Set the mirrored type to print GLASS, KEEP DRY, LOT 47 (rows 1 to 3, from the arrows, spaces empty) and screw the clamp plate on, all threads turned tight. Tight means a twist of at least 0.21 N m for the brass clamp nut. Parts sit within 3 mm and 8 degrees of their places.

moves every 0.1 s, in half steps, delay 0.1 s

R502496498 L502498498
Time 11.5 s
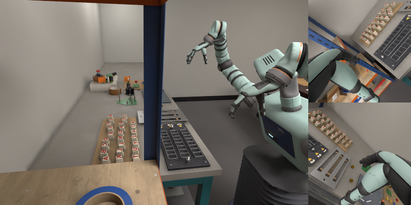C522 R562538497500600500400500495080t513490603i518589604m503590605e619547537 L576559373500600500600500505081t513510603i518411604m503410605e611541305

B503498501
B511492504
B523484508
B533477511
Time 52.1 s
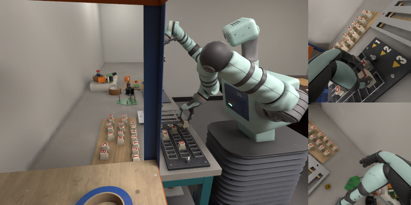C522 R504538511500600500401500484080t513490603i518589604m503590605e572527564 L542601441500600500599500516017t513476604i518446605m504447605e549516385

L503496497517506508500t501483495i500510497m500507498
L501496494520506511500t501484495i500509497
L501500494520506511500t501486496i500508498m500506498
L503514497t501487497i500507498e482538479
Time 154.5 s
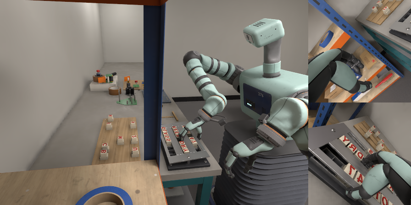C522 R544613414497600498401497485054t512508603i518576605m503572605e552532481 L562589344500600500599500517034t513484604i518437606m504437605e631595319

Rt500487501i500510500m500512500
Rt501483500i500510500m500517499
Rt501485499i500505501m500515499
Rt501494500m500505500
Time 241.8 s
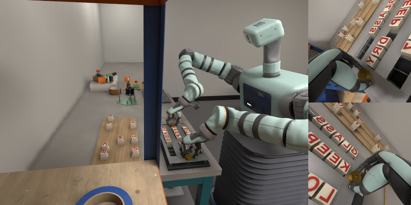C522 R527610447501600501402501482017t512519604i514561605m505536554e550532516 L537610385501600501600499497017t514481604i513439605m505464555e601549322

R500498502498430502500t500498500m500500501 L500498500498410502500t500501500i499498500
R500498500498472502500t500498500m500500502 L502498502498414500500i499498500
Ri499500500m500500504 L502498500498444500500
hold
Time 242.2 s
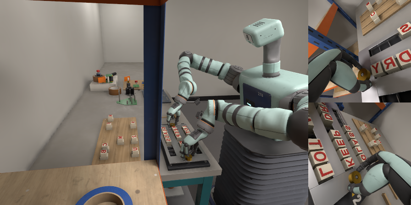C522 R527610447500600500418500443019t512517604i514562605m505536555e553536529 L537610385500600501583499556019t514482604i512437605m505464555e589547332

Ri499499500
Rt501500500
Rt501502500i499498500m500500505 Lt499499500i500502500m500499508
Rt501505500i500495500 Lt499496500i500505500
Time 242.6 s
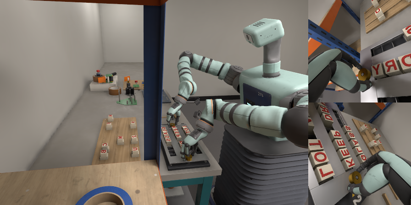C522 R527610447500600500418500443020t512516604i513561605m505536558e553536529 L537610385500600500580500559019t514482604i512436605m505464555e587546334

Ri500495500
Rt500504500i500494500 Li501505500
Rt500504500i500499500 Lt500499500i501505500m500500501
Rt500499500i500498499 Lt500502500i500505500
R503498503t501512497i502485496m500500499 L502498500500498500500i500505500
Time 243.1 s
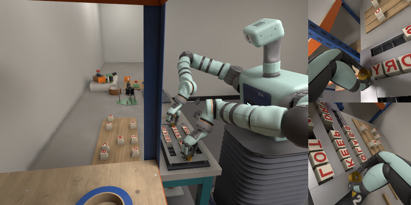C522 R527610447500600500418500443013t513521604i512558606m505536562e553536529 L537610385500600500581500559015t513479604i513441606m505463562e587546334

Rt503526490i505472488m500500497 Lt501488497i502513496m500500499
Rt504536482i507462480 Lt503473491i504526490m500500497
Rm500500497 Lt505462482i507535480
Rt503535483m500500497 L503496503i506534482m500500497
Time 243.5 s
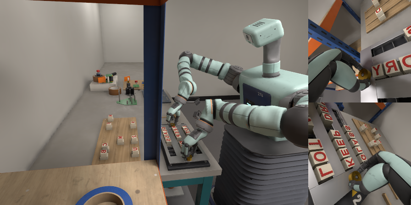C522 R527610447500600500418500443010t514524604i512556605m505536560e553536529 L537610385500600500580500560012t512478604i513444605m505463561e587546334

Rt503534483 Lt505464482i506535481m500500497
Ri507463480m500500497
Lm500500497
Lt506465482
R502498500500504500500m500500498 L504496501500506500500
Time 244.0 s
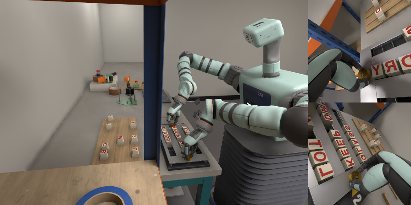C522 R527610447500600500417500443009t514524604i513556605m506536556e553536529 L537610385500600500580500560010t512476604i513444605m505463557e586546334

R502498498500512500500 L504496501500514500500m500500498
R504498499500524500500 L502498500500524500500
R504498499500536500500m500501498 L502498498500534500500
R502498500500540500500 L502496498500540500500m500499498
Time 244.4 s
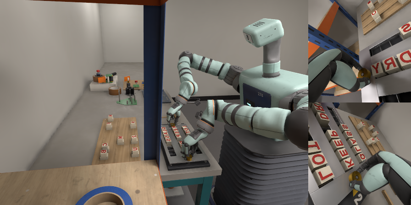C522 R527610447500600500412500452009t512524604i513556605m506536555e552536527 L537610385500600500586500551010t514476604i513444605m505463555e589547332

R502498500500540500500 L502496498502542500500
R502498500502540500500 L502496500502540500500e527504480
R502496502502538500500t510534483i506464480 L502496500500538500500t499466483
R502496502500536500500 L502496502500534500500
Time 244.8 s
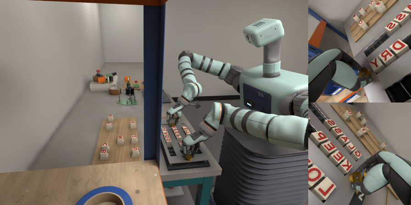C522 R527610446500600500402500480009t507524603i514555605m506537553e550534520 L537610385500600500597500523010t518476604i512444605m505462553e595549326

R502496502500532500500t513534483 L502496502500532500500
R503496503500520500500 L502496502500520500500
hold
Rt515535482i506465480 L503496503500502500500t496466483
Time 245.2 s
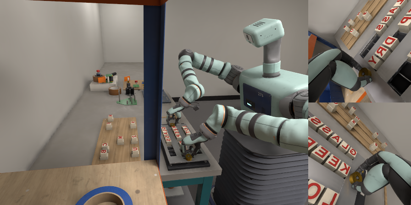C522 R527610446500600500400500502009t506524603i514555605m506537553e550532514 L537610385500600500600500502010t519476604i513445605m505462553e599549323

hold
hold
hold
hold
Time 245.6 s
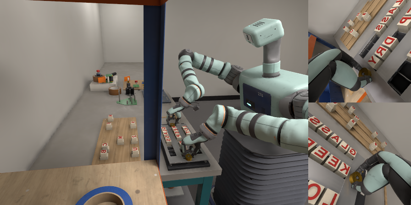C522 R527610446500600500400500502009t507524603i514555605m506537553e550532513 L537610385500600500600500501010t519476604i512445605m505462553e600549323

Rt515535481 Lt495466483i507535480
hold
hold
R503498503500512500500t515535481 L503496503500516500500
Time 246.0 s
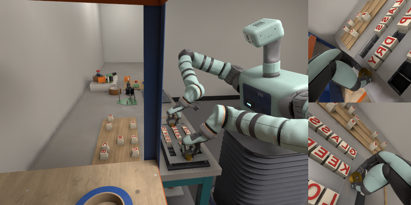C522 R527610446500600500400500502009t508524603i514555605m506537553e550532513 L537610385500600500600500501010t518475604i512445605m505462553e600549323

R503498503500520500500 L503494503500528500500t494466483
R503496503500516498500 L504494501500520500500
hold
R503498503500502500500t515536481i507466481
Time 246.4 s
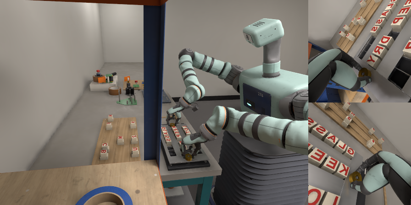C522 R527610447500600500401500511009t509524604i514555605m506537553e550531511 L537610385500600500599500489009t517475604i512444605m505462553e602549322

hold
R504496501500502500500 L503496503500504500500
R504496501500512500500 L503496503500510500500t494467483
R504496501500520500500 L503494503500514500500
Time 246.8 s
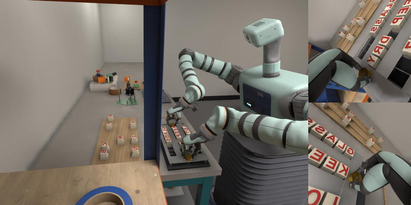C522 R527610447500600500401500512010t512523604i513555605m506537553e550531510 L537610385500600500599500488009t517475604i512444605m505462553e602549322

R504496501500514500500 L503496503502512500500
hold
Lt493466483
R503498503
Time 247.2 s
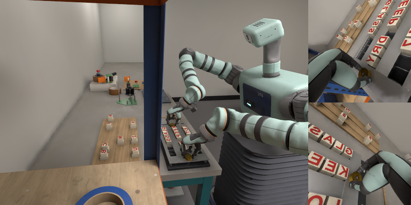C522 R527610447500600500402500520010t512523604i513555605m506537553e550530508 L537610385500600501598500482010t517475604i512444605m505462553e603549321

R503498503500504500500
R503496503500510500500 L504496501498510500500
R504496501500516500500 L504496501498516500500
L504496501500512500500
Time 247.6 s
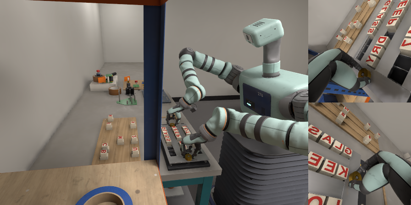C522 R527610447500600500403500523010t513523604i513555605m506537553e550530507 L537610385500600500598500480010t515476604i512444605m505462553e603549321

R504496501498506500500 Lt493466482i506536479
hold
hold
R503496503500496500500t507520493i503481493 L503496503500496500500t497482494i504520493
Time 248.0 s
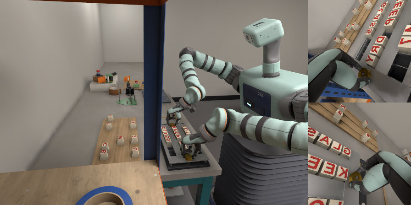C522 R527610447500600500404500528010t513523604i513555605m506537553e550529506 L537610385500600500597500475010t515476604i513444605m505462553e604549321

R505496503500488500500t499500500i500499500 L503496505500488500500t501500500i500501500
R505498503500486500500t500499500i500501500 L503496505500486500500t501501500i500499500
R503498505500486500500t500498500i500501500 L503496505500486500500t500501500i498499500
R503496505500484498500t500498500i500501500 L503494505500486500500t500502500i500499500
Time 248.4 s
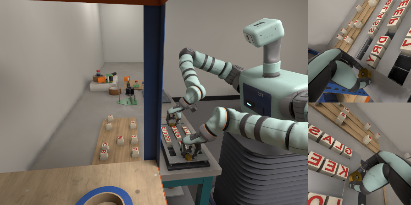C522 R527610447499600500402499521012t512522604i512557606m506537553e550530508 L537610385500600500599500483013t515477604i513442605m505462553e602549321

R502494502500484498500t500497500i500501500 L503492503500486502500t500502500i500498500
R502488502500484500500t500491500i500507500m500499503 L502488502500486502500t499510500i500492500m500501503
R503476503498484502500i500510499m500500505 L502478500500486500500t498509500i500490499m500501506
R507452506i500507500m500500506 L509452498i500494500m500501507
